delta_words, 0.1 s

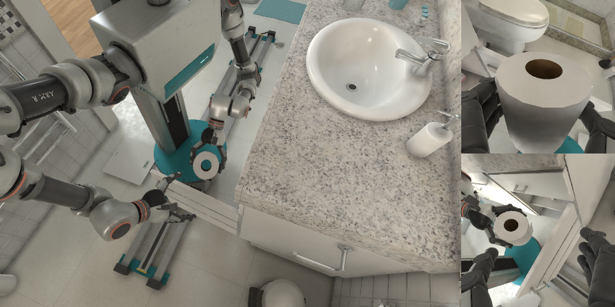R -153 733 257, 54 68 50, 20 46 -86, 120, tips 0 -70 145, 23 68 147, 0 68 146, -23 68 146. L -91 835 422, -24 66 -71, -97 -19 15, 90, tips 0 56 145, 23 -51 146, 0 -51 146, -23 -51 146. Base. Camera 1323, 0 87 49, 100 0 0

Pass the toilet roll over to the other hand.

R right 6 up 4 away 2 tipaway 1 cw 1 tipleft 1 open 1t500500500i500500500m500500500r500500500 L left 24 up 15 near 54 cw 1 close 15t500493501i500507500m500505500r500505500 B500500500
